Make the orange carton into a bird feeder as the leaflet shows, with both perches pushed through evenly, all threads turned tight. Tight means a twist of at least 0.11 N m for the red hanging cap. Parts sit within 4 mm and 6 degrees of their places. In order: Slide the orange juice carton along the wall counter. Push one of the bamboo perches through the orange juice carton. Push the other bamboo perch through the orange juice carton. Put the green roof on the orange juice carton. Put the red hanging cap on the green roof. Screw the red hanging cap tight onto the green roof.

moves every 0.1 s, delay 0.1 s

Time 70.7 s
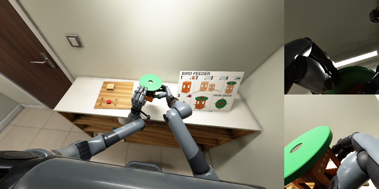C552 R520624351417537541545500589066t517505624i527587625m506587624r484583621e570622223 L504607340539443572521582553000t517461623i524446624m506445625r487450621e435618262 E507552

L500505500
L500505499
L500505500
L500505500
L500506500
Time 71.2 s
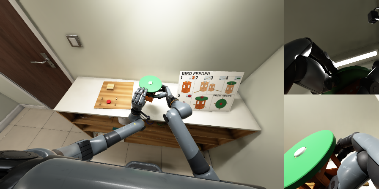C552 R520624351417537541545500589066t517505624i527587625m506587624r484583621e570622224 L504610340539443572521582553000t517461623i524446624m506445625r487450621e436618262 E507552

L500505500
L500503500
hold
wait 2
Lt501492498i500506498m500503499
L499500499t500499500i500501500m500501500r500501500
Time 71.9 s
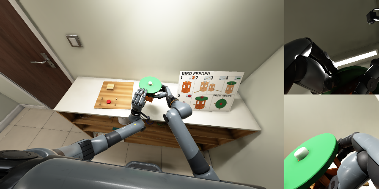C552 R520624351417537541545500589066t517505624i527587625m506587624r484583621e570622223 L504612340539443572521582553000t517461623i524446624m506445625r487450621e438618263 E507552

L499500498t500501500i500499500m500499500r500499500
L499500498t500501500i500499500m500498500r500498500
L499499498t500502499i500498499m500497499r500497500
Li500497500m500497500r500496500
L499500499t500509500i501491500m500491500r499489500
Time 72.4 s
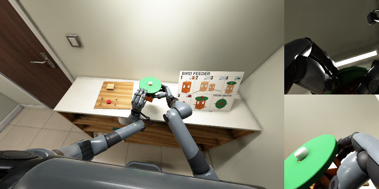C552 R520624351417537541545500589066t517505624i527587625m506587624r484583621e570622223 L504612339539443572521582553004t517464623i524443625m506443625r487448621e437618262 E507552

L499501498t500516500i501486500m500486500r499485500
L499500498t500515500i501488500m500488500
L499500498t500507500r499489500
L498500496t500501500
L496500493
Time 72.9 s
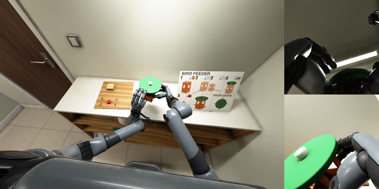C552 R520624351417537541545500589066t517505624i527587625m506587624r484583621e570622223 L504612339539443572521582553035t517480623i526429625m506429625r486432621e436619261 E507552

L494500490e489500494
L493500487e487500492
L490500482e485500486
L487500477
L486500474
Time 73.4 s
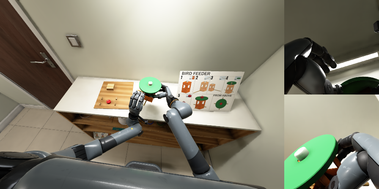C552 R520624351417537541545500589066t517505624i527587625m506587624r484583621e570622223 L500612332539443573521582553035t517479623i526428625m506428625r485428621e431619257 E507552

L487499474
L491500484
L497500495
R500500500 L500500500
hold
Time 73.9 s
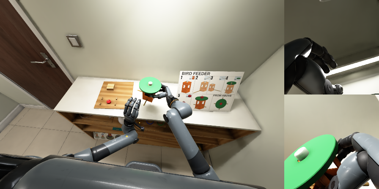C552 R520624351417537541545500589066t517505624i527587625m506587624r484583621e570622224 L495612323539443573521582553035t517479623i526428625m506428625r485428621e424619249 E507552

hold
Lt500503501i500495501m500498500r500501500
Lt500513502i501484502m500489501r501512495
Lt500525501i502477501m500477502r502528477
Lt500528498i503473498m500471500r502530457
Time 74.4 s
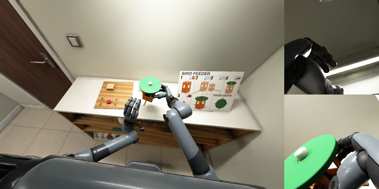C552 R520624351417537541545500589066t517505624i527587625m506587624r484583621e570622223 L495612322539443572521582553044t517484624i526421626m506424625r485431619e424619249 E507552

Lt500520496m500477498r501517459
Li501491497m500487498r500505475
Lr500499489
Lr500500494
hold
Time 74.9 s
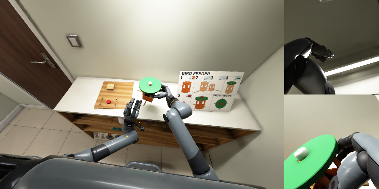C552 R520624351417537541545500589066t517505624i527587625m506587624r484583621e570622223 L495612322539443572521582553096t516512622i529398625m506393625r487460571e424619249 E507552

Lr500500498
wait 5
Rt501519500i500490500r499500500
hold
hold
hold
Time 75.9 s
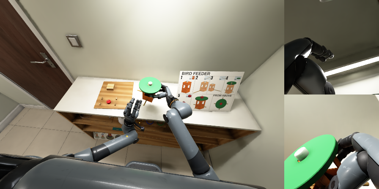C552 R520624351417537541545500589066t517505624i527587625m506587624r484583621e570622223 L495612322539443572521582553096t516512621i529398625m506393625r487460567e424619249 E507552

hold
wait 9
R500501500 L499479505496505504500t500491502i500500499m500502500
R501503499 L497460509493509508500t500485502i499505500m500508500
R501505499500501499500 L493456510491510510500t500482502i499510500m500512500e458481495
R501507498 L491463510489510510500t500486501m500512500e460479496
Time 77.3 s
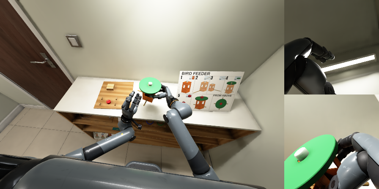C552 R520625351417537542545500589066t517505624i527587625m506587624r484583621e570622223 L495601325549451573519587546084t516502623i528404627m506398625r487460567e417616247 E507552

R502509498500501500500 L490471510487509509500t500489500m500512500e464478494
R503511498500502500500 L489479511487507509500t500496500i500505499m500512500
R503513499 L487487510486505510500t500496500i499509499m500511500
R502515499499502500500e501500497 L485494510485504510500m500505500
R502516498e504499498 L484500509485503510500i500504500m500503500
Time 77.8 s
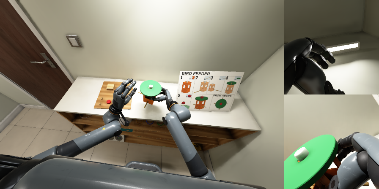C552 R522631350419538544547500588066t517505624i527587625m506587624r484583621e568622221 L489591331565480574507598520056t517489624i527416625m506417625r487460567e399605244 E507552

R503517498500502499500e501500497 L485504509485502510500m500502500
R503517498t503519499i500490500r499500500e497500496 L485508509485502510500t501492499i500503500m500505499r500500498
R502517499500501500500 L485511510485501509500t500499500i500501500m500501500r500500499
R502517499499501500500 L484514510485500509500t500502500m500499500r500500501
R502517499499501500500 L484515509485499510500r500500501
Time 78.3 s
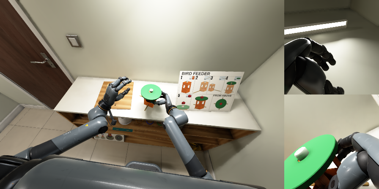C552 R523640349420539546549500587065t518505624i527587625m506587624r484583621e568622219 L481596337568513572489599492048t517485624i527420625m506421624r487460566e388593239 E507552

R502517499500501500500 L484517509485498510500t500502500
R502516499500501500500 L484518509485498510500
R501514499 L484519509484498510500
R500513500 L484520509485497510500
R500511500 L484521509485497510500
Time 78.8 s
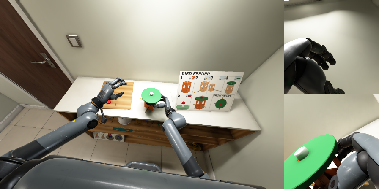C552 R524649349421539546551500586065t518505624i527587625m506587624r484583621e566622219 L472607341561546565472589464052t517487624i527419625m506419625r487460567e384587233 E507552

R501509500t501518499i500489500r499500500 L484522509485497510500
R501506500 L484522509485496510500
R500504500 L484524508485495510500
Ri500490500r500499500 L484524508485495510500
R500502500 L484524509485495510500
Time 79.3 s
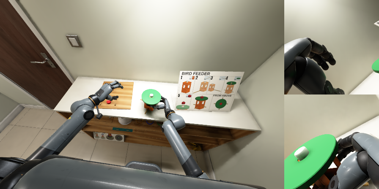C552 R524652349421539547551500586066t518505624i527587625m506587624r484583621e565622220 L463620346546572552461569439052t517487624i527419625m506419625r487460567e397602224 E507552

L483525509485494510500
L484525509486494510500
L485524509486494510500
L485524509487493510500
L484523509488493510500
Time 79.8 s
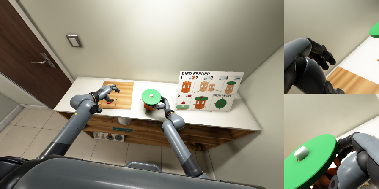C552 R524652349421539547551500586066t518505624i527587625m506587624r484582621e565622220 L453634350527590534459542419052t517487624i527419625m506419625r487460567e405610229 E507552

L483523510488493509500
L482522512488492508500
Rt500518499i500490500 L481522514488491507500
L481521515489491506500
L480521515490491506500
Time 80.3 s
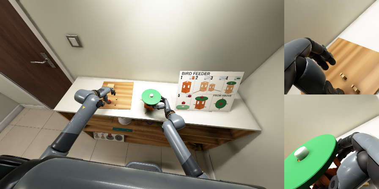C552 R524652349421539547551500586066t517505624i527587625m506587624r484582621e565622220 L443647355509599514468517407052t517487624i527419625m506419625r487460567e409612239 E507552

L480521515490491506500
L481519514490491505500
L488512509494494504500
hold
hold
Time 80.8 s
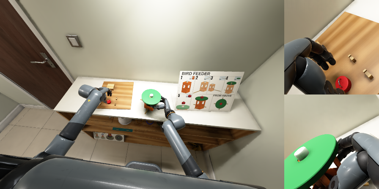C552 R524652349421539547551500586066t517505624i527587625m506587624r484582621e565622219 L434656361500600500480500402052t517487624i527419625m506419625r487460567e411613250 E507552

hold
L499508500
L498516500
L499517499
L500515500
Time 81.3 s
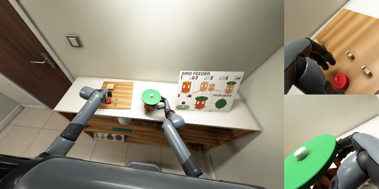C552 R524652349421539547551500586066t517505624i527587625m506587624r484582621e565622219 L433660360500600500480500402052t517487624i527419625m506419625r487460567e411613249 E507552

L500515500
L500514500
L500509500
hold
hold
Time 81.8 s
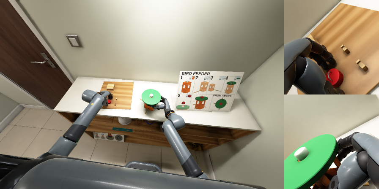C552 R524652349421539547551500586066t517505624i527587625m506587624r484582621e565622220 L433666360500600500480500402052t517488624i527419625m506419625r487460567e413614249 E507552

Lt500494500i499506500m500506500
Lt500488500i499511500m500511500
Lt500488500i499512500m500512500
Lt500488500i499513500m500512500
Lt500489500m500511500
Lt500488500i499506500m500505500
